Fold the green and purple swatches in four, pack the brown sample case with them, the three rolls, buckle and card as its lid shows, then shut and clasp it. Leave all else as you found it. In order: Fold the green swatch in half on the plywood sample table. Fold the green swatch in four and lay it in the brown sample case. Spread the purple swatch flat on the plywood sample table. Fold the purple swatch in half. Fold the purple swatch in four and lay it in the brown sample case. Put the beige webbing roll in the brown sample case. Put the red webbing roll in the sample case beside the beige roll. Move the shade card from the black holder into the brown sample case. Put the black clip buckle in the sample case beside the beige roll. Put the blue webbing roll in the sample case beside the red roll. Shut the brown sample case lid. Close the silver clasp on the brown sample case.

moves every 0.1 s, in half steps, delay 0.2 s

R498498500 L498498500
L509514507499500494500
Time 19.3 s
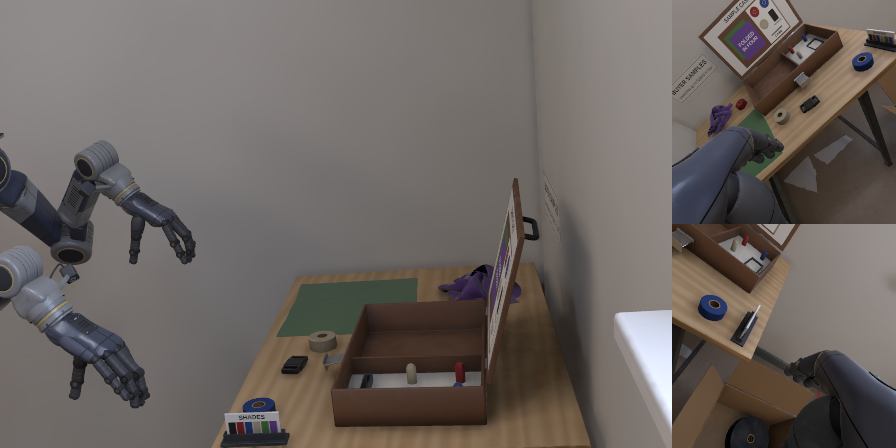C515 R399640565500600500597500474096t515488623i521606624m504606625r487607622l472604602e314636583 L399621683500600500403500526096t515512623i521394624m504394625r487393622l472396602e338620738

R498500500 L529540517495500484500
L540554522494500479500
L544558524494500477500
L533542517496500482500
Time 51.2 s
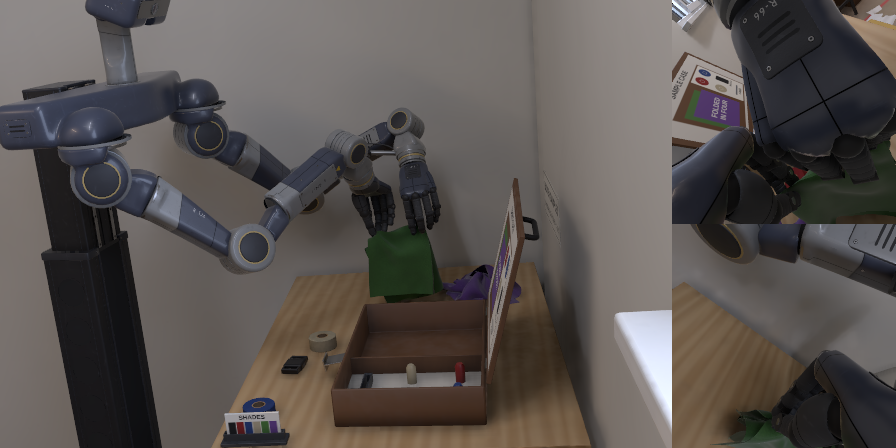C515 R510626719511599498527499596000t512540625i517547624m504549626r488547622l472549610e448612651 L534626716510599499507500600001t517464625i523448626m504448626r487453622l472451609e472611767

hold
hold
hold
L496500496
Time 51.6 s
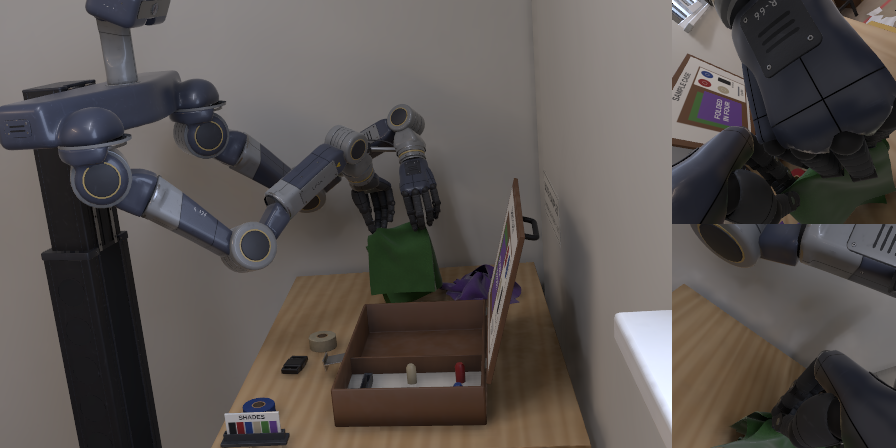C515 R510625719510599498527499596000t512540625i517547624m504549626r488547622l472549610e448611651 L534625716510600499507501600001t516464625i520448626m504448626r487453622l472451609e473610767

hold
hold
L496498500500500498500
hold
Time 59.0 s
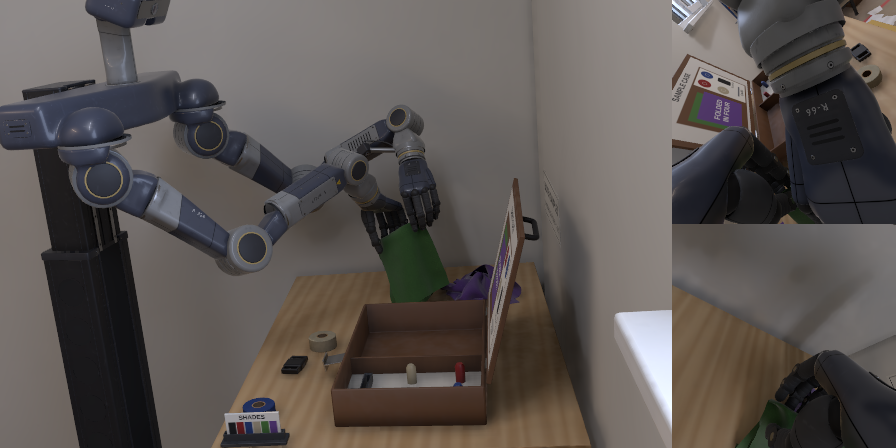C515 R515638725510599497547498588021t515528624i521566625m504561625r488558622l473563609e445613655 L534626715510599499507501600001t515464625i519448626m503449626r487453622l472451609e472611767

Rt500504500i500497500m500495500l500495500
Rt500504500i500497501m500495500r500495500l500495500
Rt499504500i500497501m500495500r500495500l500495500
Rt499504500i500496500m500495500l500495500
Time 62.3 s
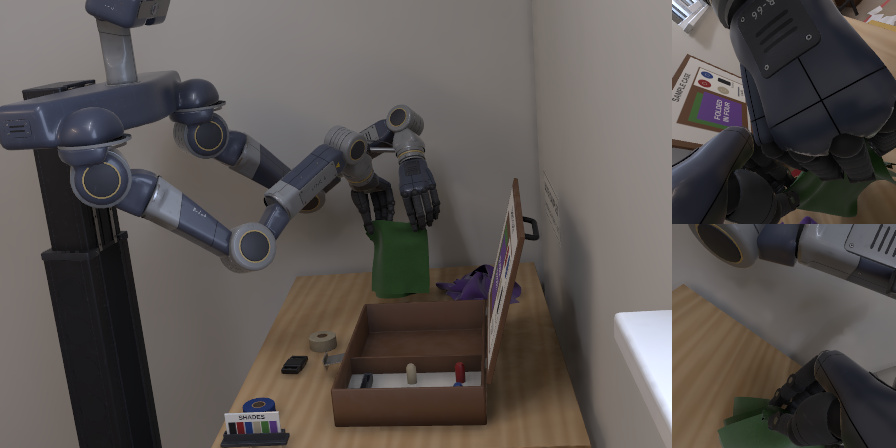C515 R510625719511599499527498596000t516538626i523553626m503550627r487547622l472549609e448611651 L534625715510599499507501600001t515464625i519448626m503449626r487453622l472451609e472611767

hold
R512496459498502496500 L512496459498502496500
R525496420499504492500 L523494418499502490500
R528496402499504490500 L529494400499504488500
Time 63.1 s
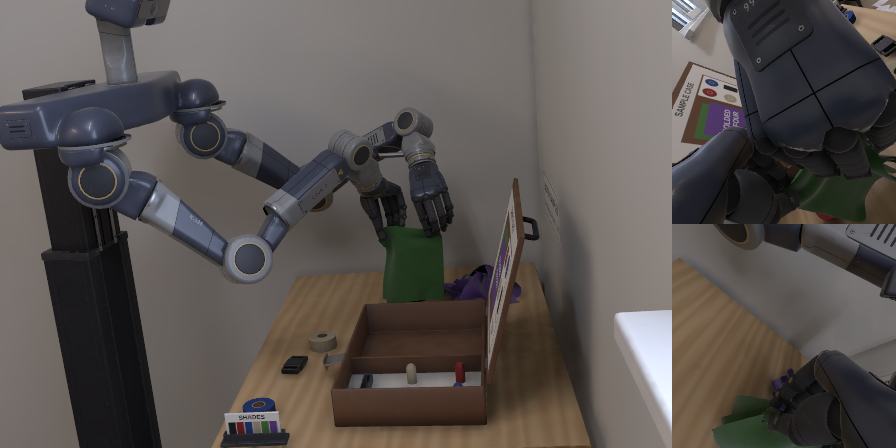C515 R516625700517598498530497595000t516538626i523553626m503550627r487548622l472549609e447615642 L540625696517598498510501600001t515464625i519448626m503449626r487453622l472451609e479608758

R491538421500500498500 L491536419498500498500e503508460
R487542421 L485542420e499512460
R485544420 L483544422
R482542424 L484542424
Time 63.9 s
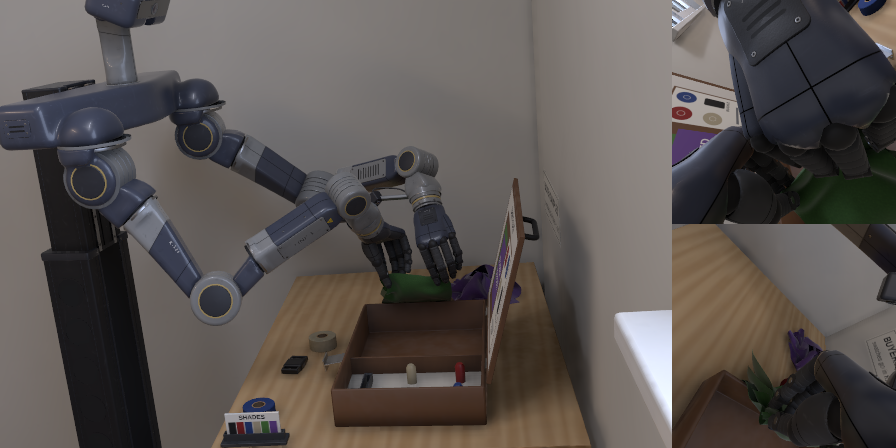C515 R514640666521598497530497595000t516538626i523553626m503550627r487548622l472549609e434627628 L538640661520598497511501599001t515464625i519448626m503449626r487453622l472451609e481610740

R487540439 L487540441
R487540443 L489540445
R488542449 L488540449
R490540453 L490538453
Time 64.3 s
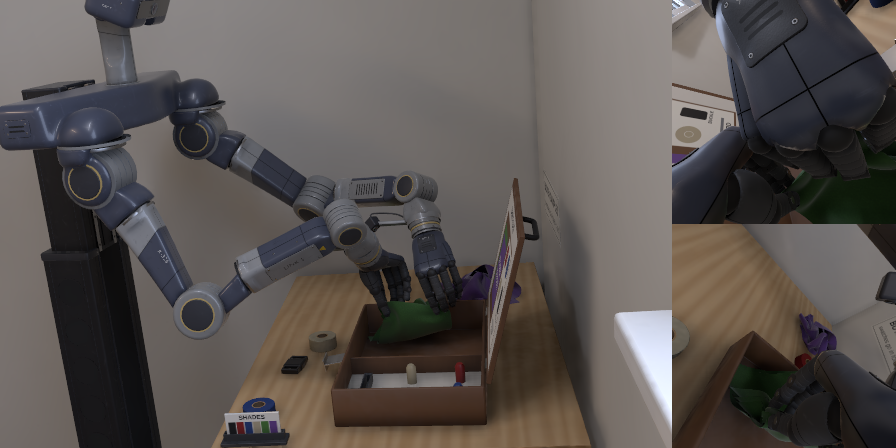C515 R512651649521598497530497595000t516538626i523553626m503550627r487548622l472549609e426631623 L536651645520598497511501599001t515464625i519448626m503449626r487453622l472451609e480611728

R490536457 L490536457
R491530461 L491530463
R493528467 L491528467
R493526469 L491526469
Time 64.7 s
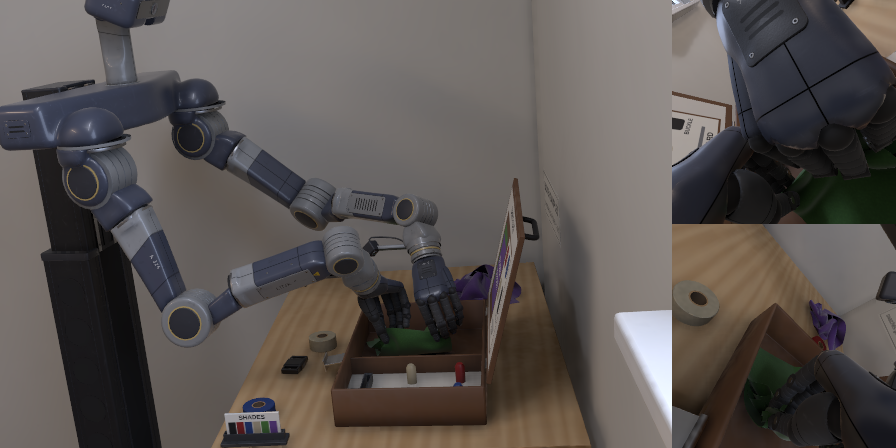C515 R510658640520598497530497595000t516538626i523553626m503550627r487548622l472549609e423633622 L534658636520598497511501599001t515464625i519448626m503449626r487453622l472451609e479610722

R492524471 L492524473
R496514482 L495512484
L496502496
R498498502
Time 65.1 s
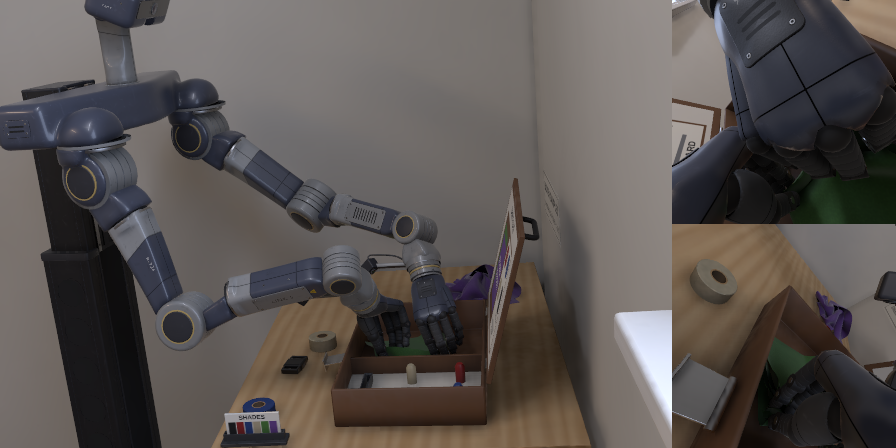C515 R509665633520598497530497595000t516538626i523553626m503550627r487548622l472549609e421633621 L533665629520598497510501599001t515464625i519448626m503449626r487453622l472451609e478609715

hold
hold
hold
R500498502 L500500504
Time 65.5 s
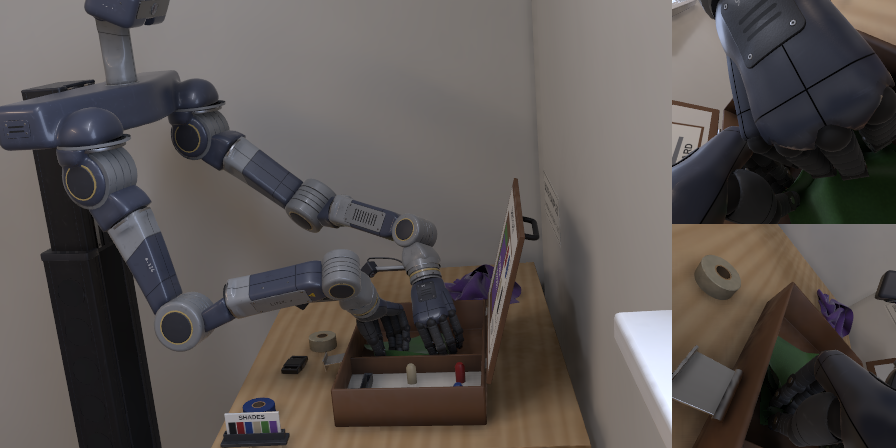C515 R508665632520598497530497595000t516538626i523553626m503550627r487548622l472549609e421633620 L533665628520598496511501599001t515464625i519448626m503449626r487453622l472451609e478609714

R500498504
hold
hold
hold
Rt501524491i497489495m502493496r500501500l500501500 Lt502480492i500513495m501505497r500499500l500499501
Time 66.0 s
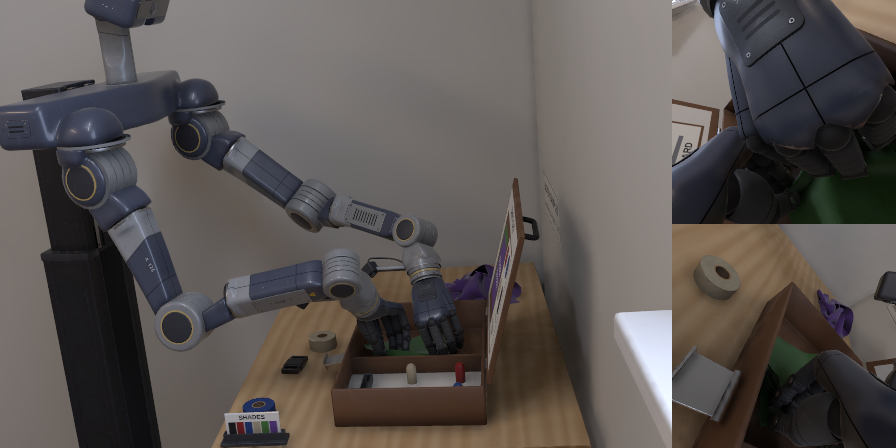C515 R509665633520598496530497595000t516538626i523553626m503550627r487548622l472549609e421633620 L533665628520598496510501599001t515464625i519448626m503449626r487453622l472451609e478609714

Rt500511496i498497498m501501498r500507500l498507501 Lt501490496i501503498m501498498r500492500l498493501
Rt500497498i499510500m501511500r500512500l499514501 Lt500502499i502491500m501489500r500488501l499485501
Rt500491499i499510500m500510498r500514499l500516500 Lt500507500i501488500m501489500r500486500l501484500
Rt500488499i499510499m501512498 L498498502t499509501i501487500m501490500r500490500l501490499
Rt499492500i500505499m500506499r500506500l501505499 Li500494499m500491500r500494499l501496499
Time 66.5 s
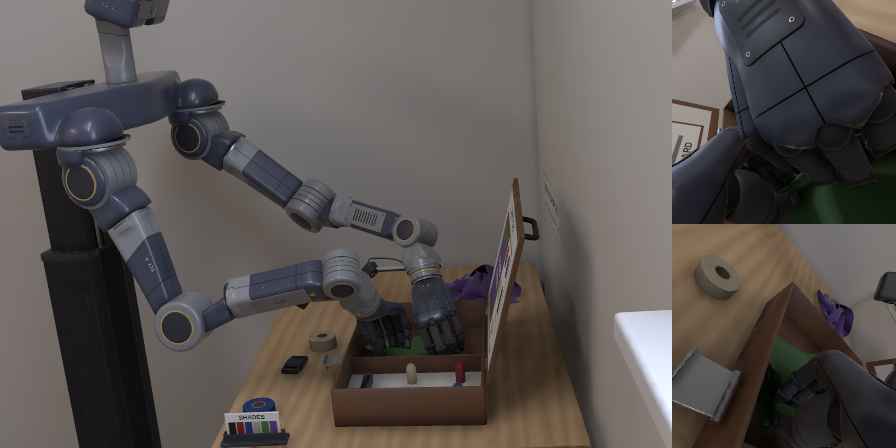C515 R509665633520598496530497595008t516537624i521560626m504559626r487559622l471562610e421633621 L533665629521598497510501599009t515465624i521441626m504442625r487442622l471438610e478609714

Ri500501500 Lt500502500i500499499m500491500
Lm500492501
R498486498 L494482496m500492502
R498460496t500501500 L496456498m500492502e513486507
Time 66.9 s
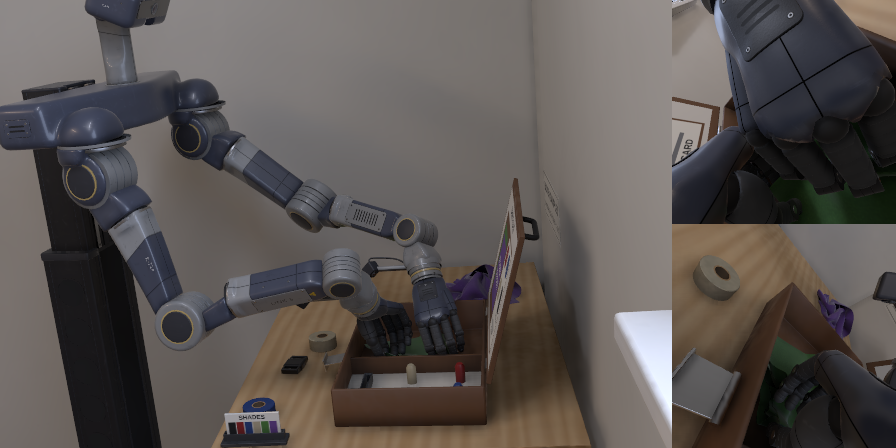C515 R509665633520598496530497595021t515529624i521565625m504565625r487564622l472566609e421633621 L533665629520598496510502599020t515471625i521435625m504438623r487436621l472434609e478609715

R497438494 L496438500e517482511
R494434496 L497432506m500500501e517482511
R491432485 L498432518m500504500
R487430467 L503428534m500505500
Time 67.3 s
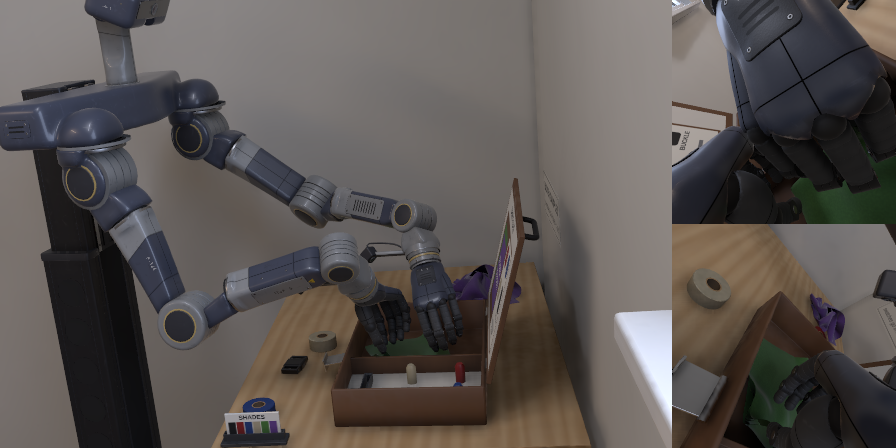C515 R508656631521598496530497595020t515529624i521564626m504565625r487565622l472566609e423632619 L533656629521598496511502599023t515470624i521435625m504430625r487436621l472434609e480607717

R484430450 L502428548
R481430442 L503428554
R482444454 L502444544
R490472479 L500472522
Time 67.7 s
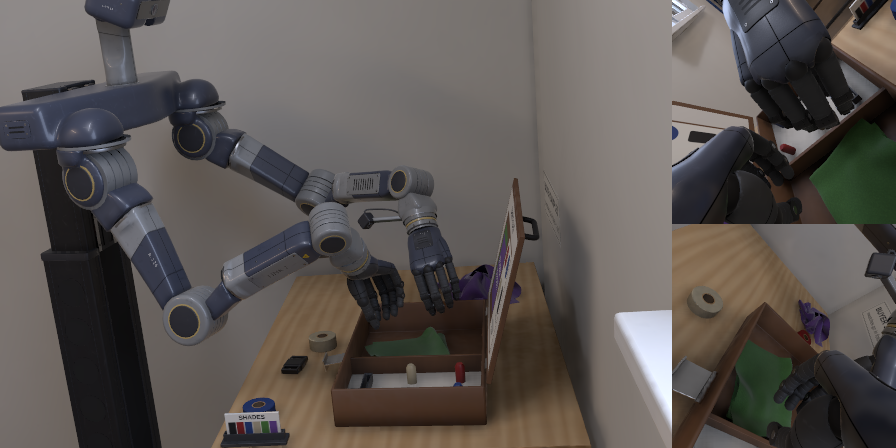C515 R506641623521598496531497595020t515529624i521564626m504565625r487565622l472566609e426629615 L534641637521598496510502599021t515471624i521435625m504435626r487436621l472434609e483606723

hold
R500500500
hold
hold
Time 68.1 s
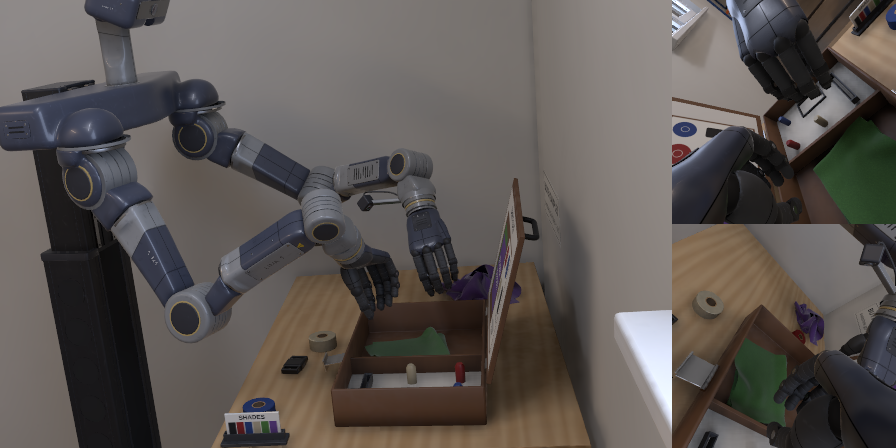C515 R504636619520598497530497595020t515529624i521564626m504565625r487565622l472566609e428627612 L534635641521598496510502599020t515471624i521435625m504435626r487436621l472434609e484605727

L498498502
Rt500495501i500506501m500502501r500499499
Rt500483503i501520503m500513503r501489493l502495498
Rt500470501i502533500m501527502r502479476l505481488
Rt501466498i503533497m502535499r502477457l507472469
Rt501474496i502522496m502529497r502487457l505479459
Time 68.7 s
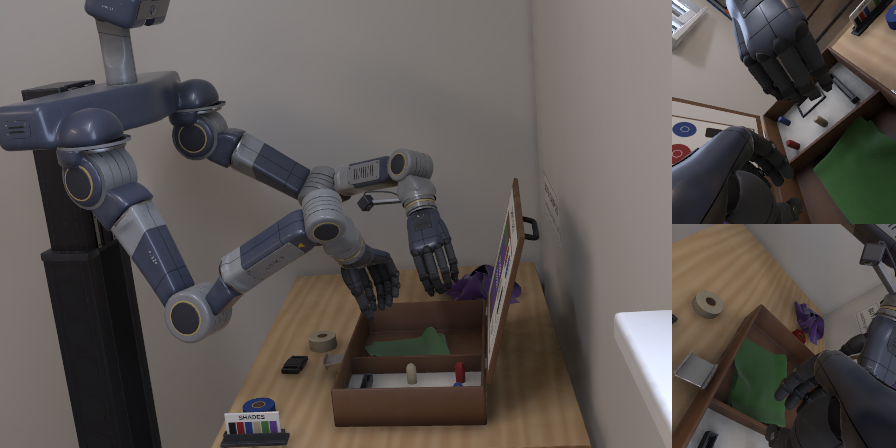C515 R504636619520598496530497595032t515524625i521572627m504568626r488561620l473565609e429627612 L534635641521598496511501599020t515471624i521435625m504435626r487436621l472434609e484605727

Rr501497474l501492465
Rm501506499l500501482
Rr500500498
Rr500501496l500501498
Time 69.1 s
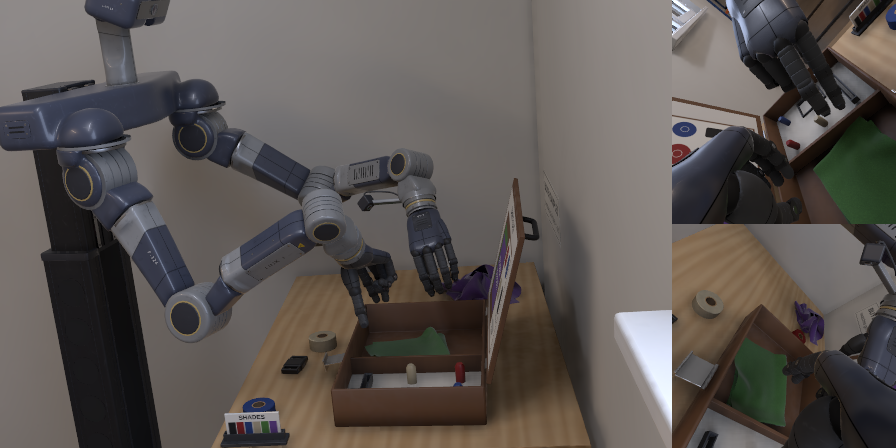C515 R504636619520598496530497595096t515489623i524606624m506606625r490539571l479538564e429627612 L534635641521598496510501599020t515471624i521435625m504435626r487436621l472434609e484605727

hold
R504500502502510500500t500514502i500492501m500491500l500500499 L497500506500494502500t500507500i500493500m500493500r500492500l500492500
R512502505504528502500t500518502i500488501m500488500 L495500512500486504500
R515506507504542504500i500487500m500488500 L495500516499482506500i500495500
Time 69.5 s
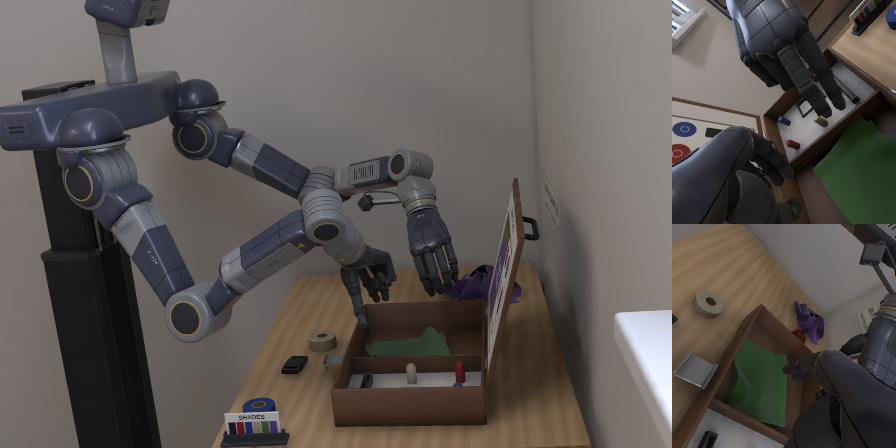C515 R504636619520598496530497595096t515488623i524606624m506606625r490540567l479539560e429627612 L534635641521598496510501599020t515471624i521435625m504435626r487436621l472434609e484605727

R517506510506546504500t500511500i500489500m500488500 L495500516497480506500
R517504510506546504500t499511500i500488500m500488500 L494502518499478506500
R519504508506544504500t500513500i500487500m500488500 L494502518499478508500
R520506506506544504500t500511500i500488500m500488500 L495502516499478508500e497506514
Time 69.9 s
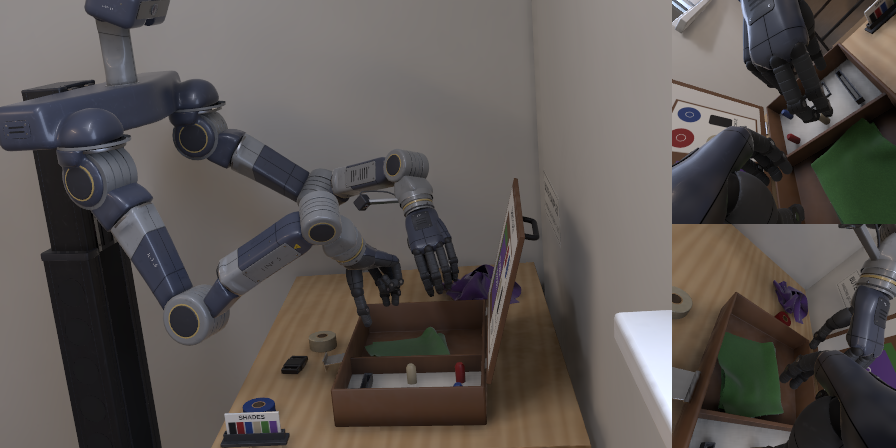C515 R508637620516599495555495583071t515506625i524591625m506592625r490540567l479539560e427629615 L533636643517599498498502600034t515477624i521429625m504429626r487428621l472426609e483607730

R517506508506546504500t500509500i500489500m500488500 L495500516499480506500
R517504508504546504500t500501500i500498500m500498500r500500499 L495500516499480506500
R517506508504544504500t500508498i500495499m500496499r500500497l500500498 L494500518499478506500
R518506506506544504500t500501500i500499500m500499500r500500499l500500499 L494502518499478508500
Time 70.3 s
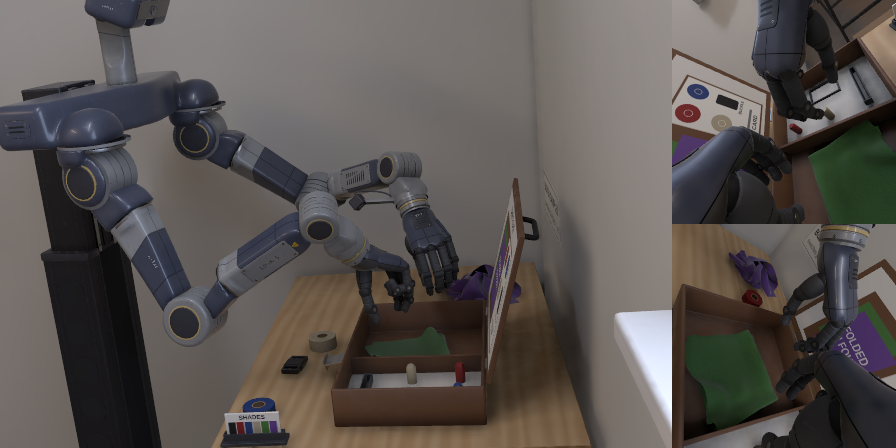C515 R512638621510599495580495560041t515520625i524575625m506576625r490540567l479539560e425631619 L532636647512599500482502598034t515477624i521429625m504429626r487428621l472426609e482609733

R520506506506544503500t500508498i500494499m500494499r500500499l500500499 L495502516499480508500
R519506508506546503500t500498500i500499500m500498500r500500501l500500501 L495500516497480506500
R517506508506546504500t500504500i500498500m500498500 L494502518499478506500
R518504506506544504500t500496501i500502501m500500501 L494502518499478506500
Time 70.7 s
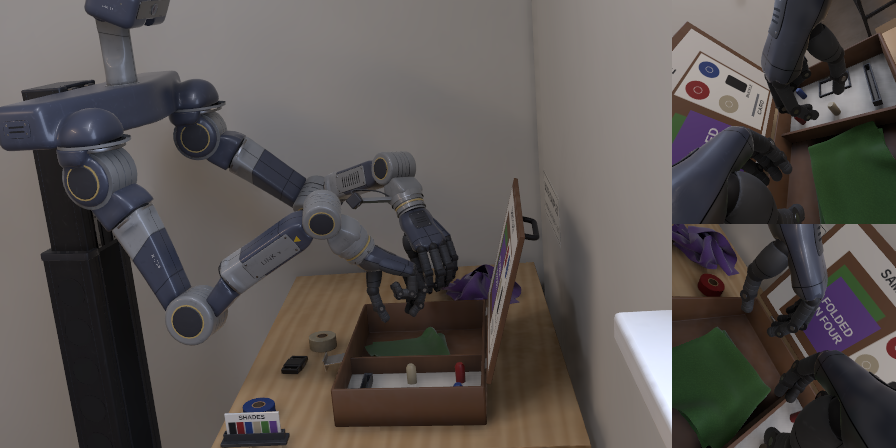C515 R516640622505600496595496530033t515524624i524571625m506573625r490540565l479539559e426632623 L531637650506600501466502594034t515477624i521429625m504429626r487428621l472426609e480612735

R518504506506544504500 L495500516499480506500
R514504505504536504500i500501500 L495500512499484506500
Rt500499500
hold
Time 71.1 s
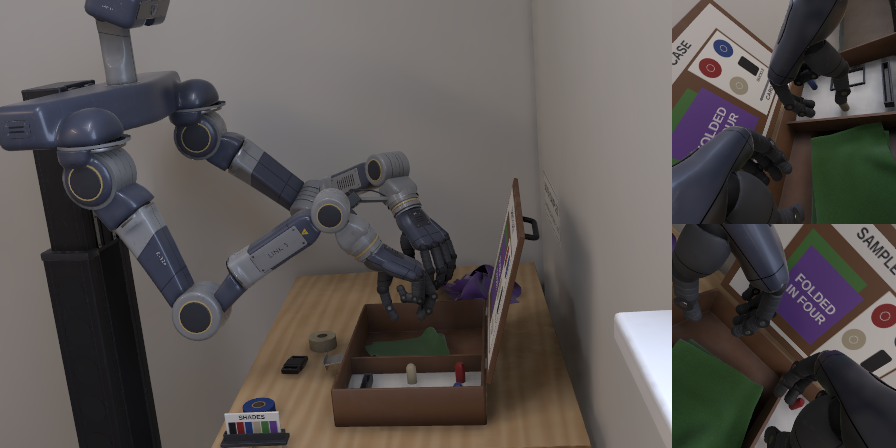C515 R520641624501600500600499496033t515523624i524571626m506571625r490540566l478539559e428631626 L530637654502600500451500587034t515477624i521429625m504429626r487428621l472426609e478614737

hold
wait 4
L498498500
Le488514481
Le477526466
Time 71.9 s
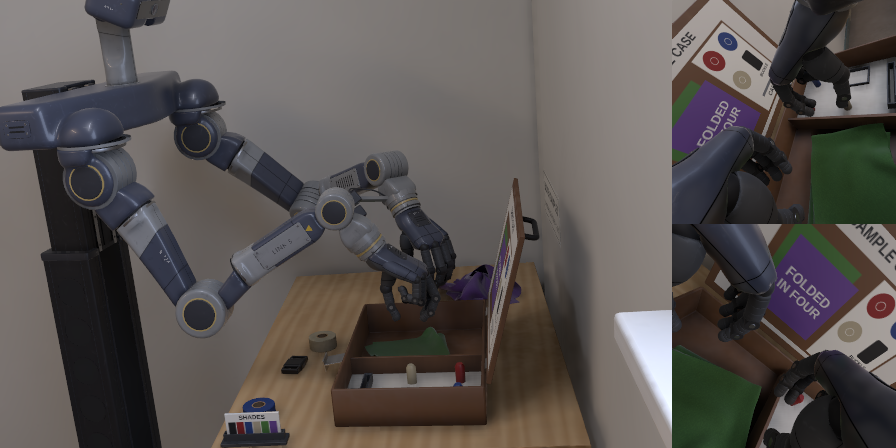C515 R521642624500600500599500488034t515522624i524571625m506571626r490540566l478539559e429630627 L530637655500600500448500586034t515477624i521429625m504429626r487428621l472426609e478615737

Le475526462
Le477520464
Le477516464
Le477514462
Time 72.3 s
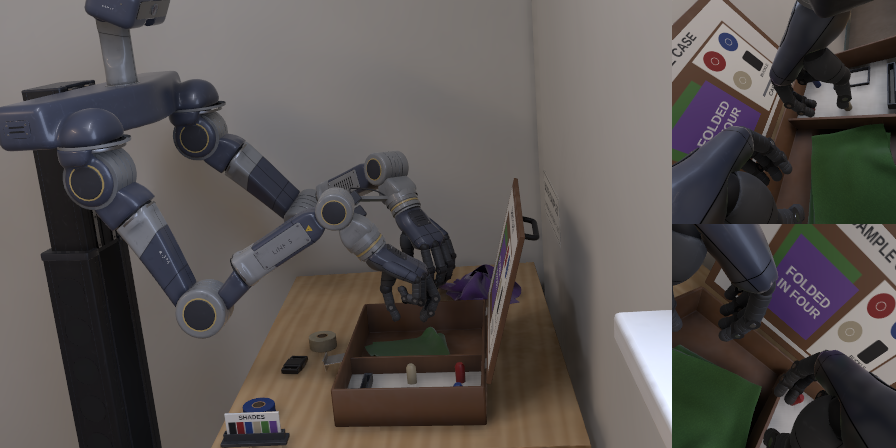C515 R521642624499600500599501488034t515522624i524571625m506571626r490540566l478539559e429630627 L530637654500600500448500586034t515477624i521429625m504429626r487428621l472426609e474619732

Le477514462
hold
Le493502487
hold
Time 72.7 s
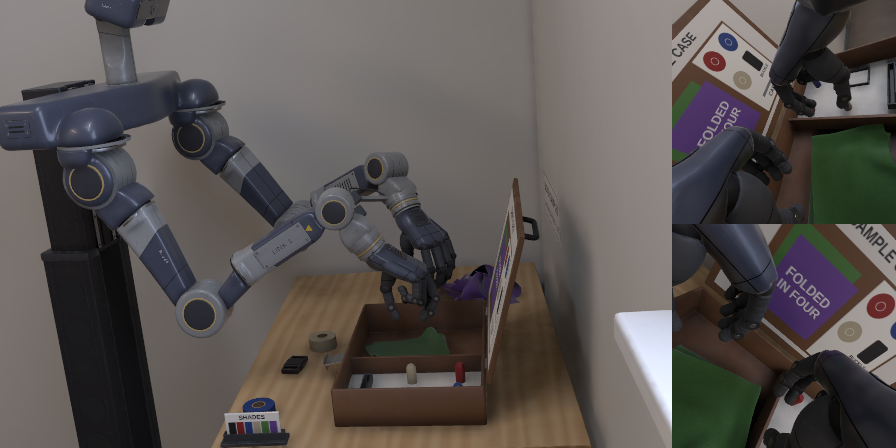C515 R521642624500600500599500488034t515522624i524571625m506571626r490540566l478539559e429630627 L530637654500600500448500586034t515477624i521429625m504429626r487428621l472426609e469623724

hold
hold
B501500504
B502502515
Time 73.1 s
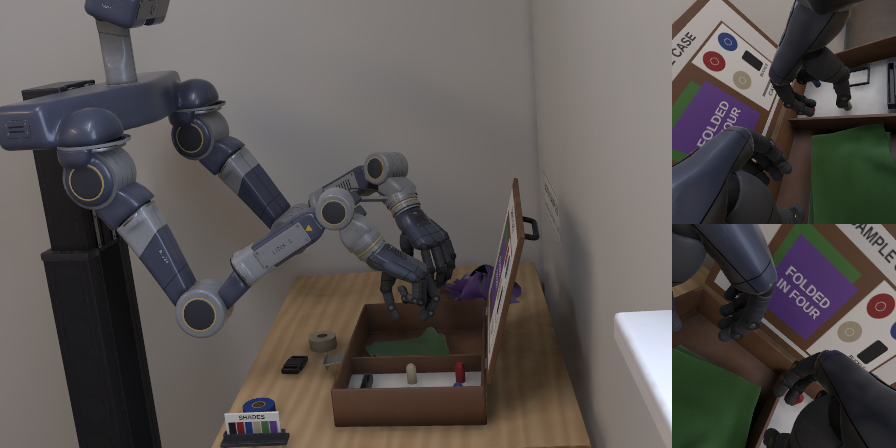C515 R521642624500600500599500488034t515522624i524571625m506571626r490540566l478539559e429630627 L530637654500600500448500586034t515477624i521429625m504429626r487428621l472426609e468623722

B504504529
B506506543
B508507555
B509508564
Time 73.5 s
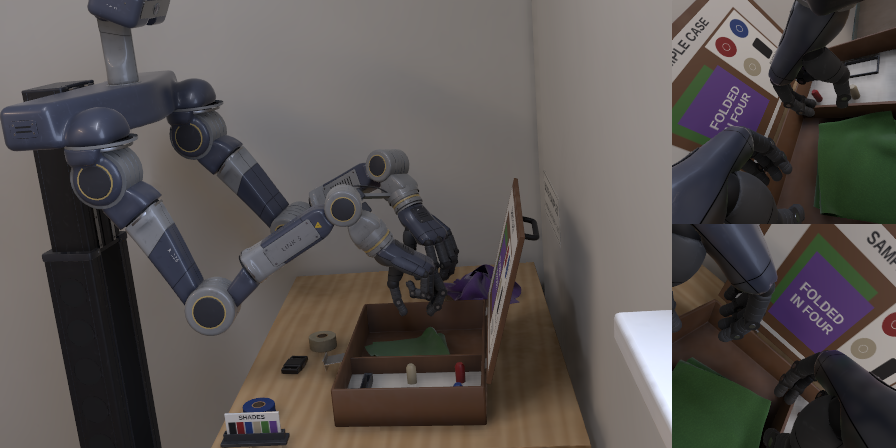C515 R528642636500600500600500496034t515522624i524571625m506571626r490540566l478539559e436630631 L535637667500600501441500581034t515477624i521429625m504429626r487428621l472426609e467623730

B509509569
B510510572
B510510572
B509509568
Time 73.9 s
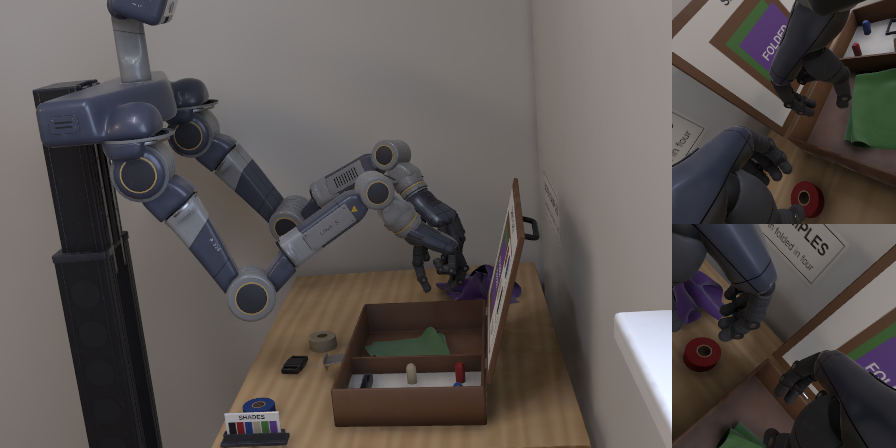C515 R540642664499600500599501514034t515522624i524571625m506571626r490540566l478539559e448630642 L541638696500600500428500569034t515477624i521429625m504429626r487428621l472426609e464623743

B508508561
B507507551
B506505540
B504503526
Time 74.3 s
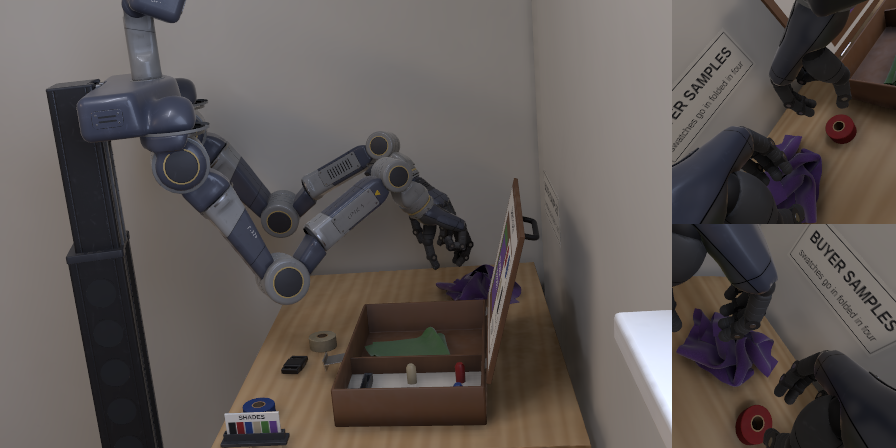C515 R547642699499600500594501533034t515522624i524571625m506571626r490540566l478539559e462630658 L542637730500600500416500554034t515477624i521429625m504429626r487428621l472426609e457623761

B501501511
hold
L496498496
hold
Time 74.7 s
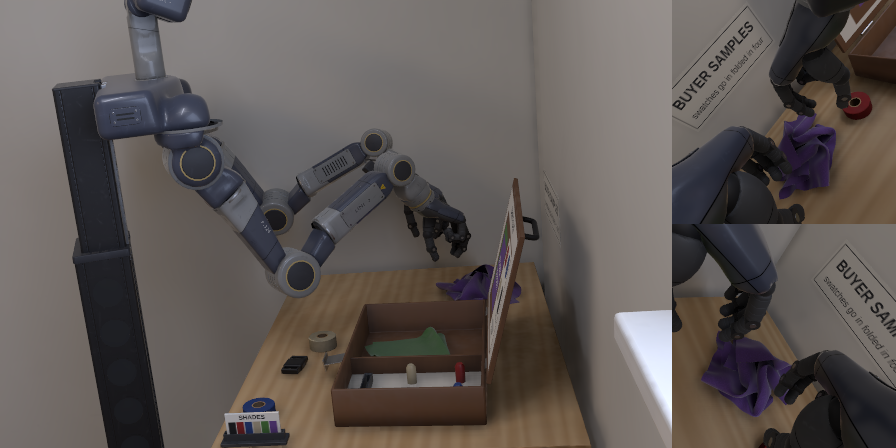C515 R548642710499600500592501539034t515522624i524571625m506571626r490540566l478539559e467630666 L541638741500600500412500548034t515477624i521429625m504429626r487428621l472426609e453623768

hold
hold
hold
hold
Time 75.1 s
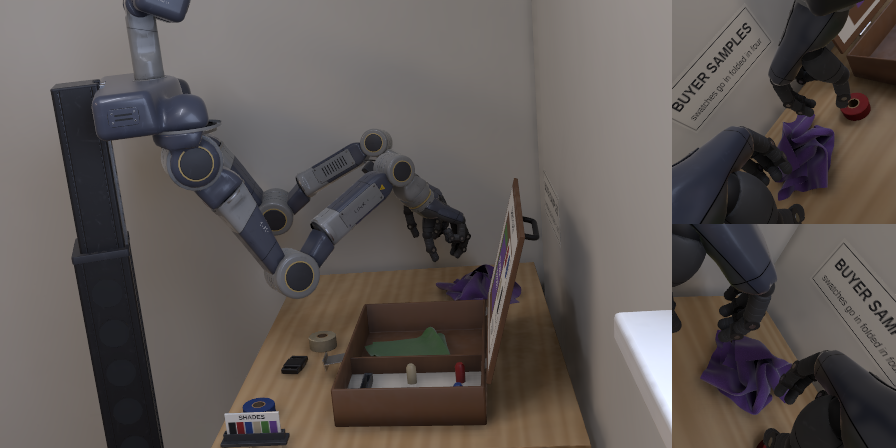C515 R548642709499600500592501539034t515522624i524571625m506571626r490540566l478539559e466630666 L541638740500600500413500548034t515477624i521429625m504429626r487428621l472426609e453623768

R533510493 L521510494
R569522488 L545522490
R584526483 L557526489
R584526483500502498500 L557526489
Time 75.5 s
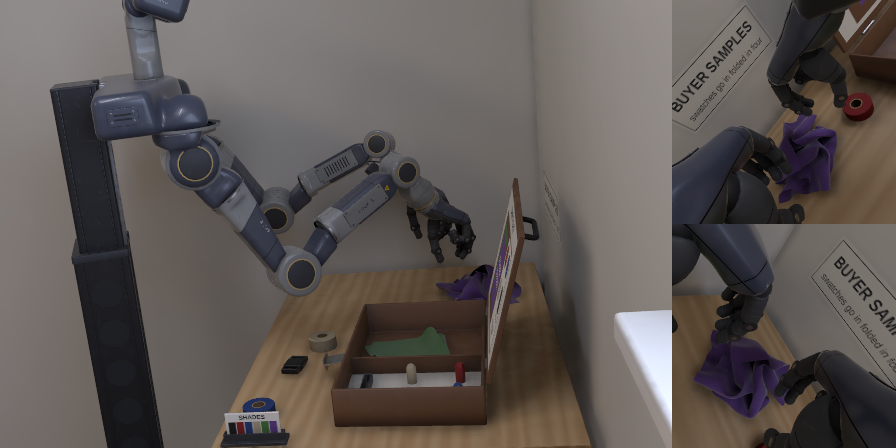C515 R553643709499600500592501539034t515522624i524571625m506571626r490540566l478539559e468629666 L544639739500600500413500548034t515477624i521429625m504429626r487428621l472426609e454622768

R582524485 L555524489
R574520484 L549522490
R545512490 L529512494
hold
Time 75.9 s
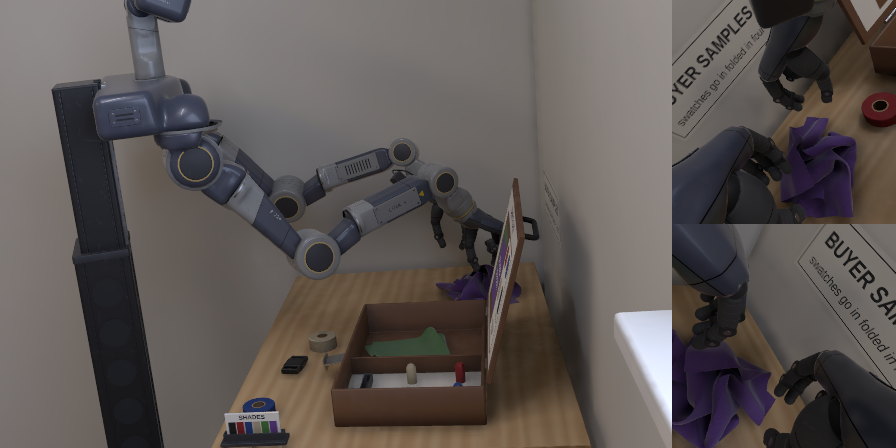C515 R571649705499600500592501539034t515522624i524571625m506571626r490540566l478539559e477622667 L557645737499600500413499549034t515477624i521429625m504429626r487428621l472426609e461615765

R500498500
hold
hold
hold
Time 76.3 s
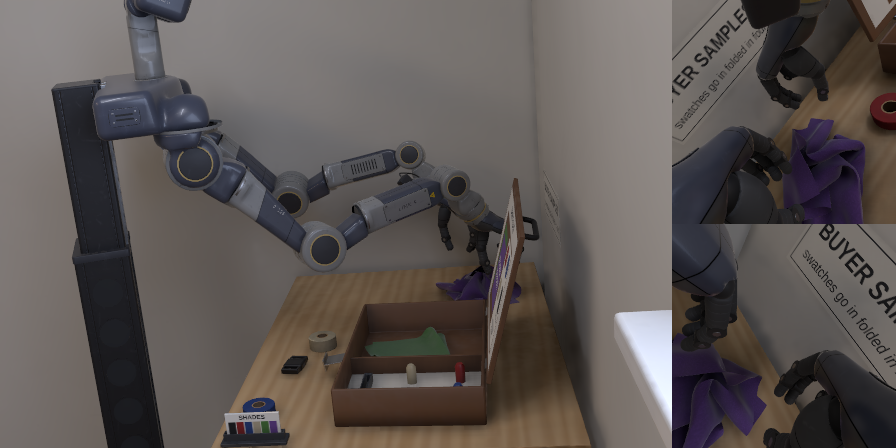C515 R575650705500600500592500539034t515522624i524571625m506571626r490540566l478539559e481618667 L559646737500600500413500549034t515477624i521429625m504429626r487428621l472426609e463613764

hold
R513538513 L513534493
R524574524 L525568486500502500500
R520580520 L521576488
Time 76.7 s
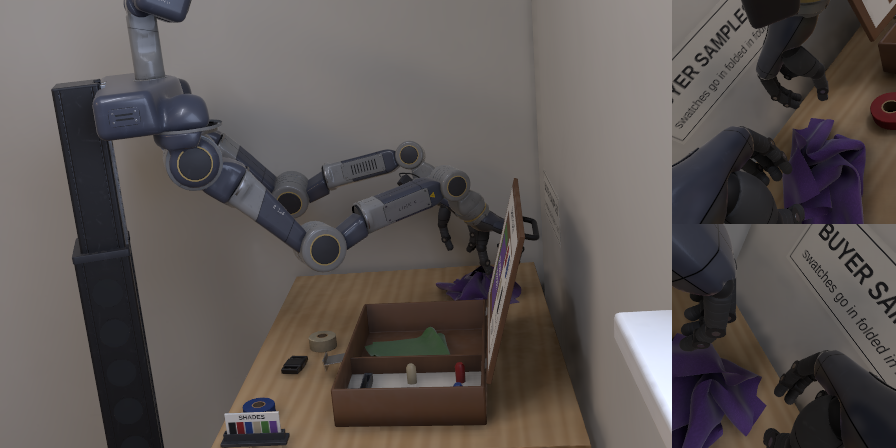C515 R576651705500600500592500539034t515522624i524571625m506571626r490540566l478539559e481618667 L560647737500600500412500548034t515477624i521429625m504429626r487428621l472426609e463613764

R509566509 L508564495
R500546502 L498544498
R494526501 L494526497
R494510499 L496512500
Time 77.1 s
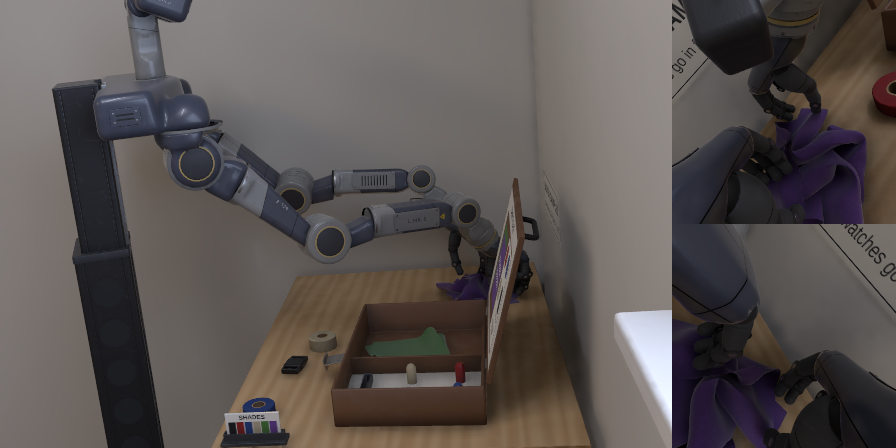C515 R580668708499600500592501539034t515522624i524571625m506571626r490540566l478539559e483615669 L564663735499600500413499549034t515477624i521429625m504429626r487428621l472426609e466610760

R496506500
hold
R496506500
hold
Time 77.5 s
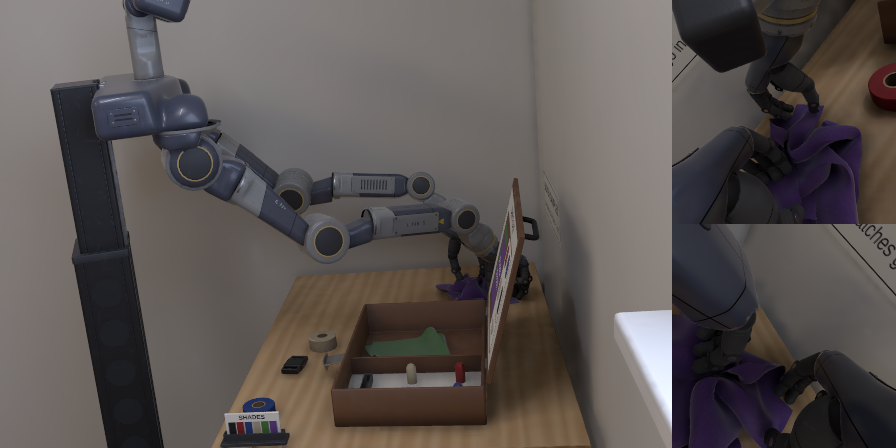C515 R580669708500600500592500539034t515523624i524571625m506571626r490540566l478539559e483615669 L564665734500600500413500549034t515477624i521429625m504429626r487428621l472426609e465610760

hold
Rt501504500i500496500m500494499 Lt500495500i500504500m500506500r500504500l500506500
Rm500494500
Ri500496500 Lt500495500i500504500m500506500r500504500
Rt500504500i500496500m500495500 Lt500496500i500504500m500506499r500504500l501505500
Rt500504500i500496500m500495500 Lt500496500i500504500m500506499r500504500l501505500
